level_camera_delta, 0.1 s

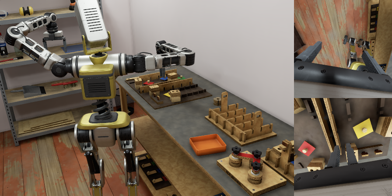R 67 725 2005, 0 100 0, 42 0 -91, 18. L -609 493 1920, 0 100 0, 100 0 0, 110. Base. Camera 1713, -2 41 91, 100 6 0

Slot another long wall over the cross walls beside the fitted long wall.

R485535512500504500500 L500500500 B500500500
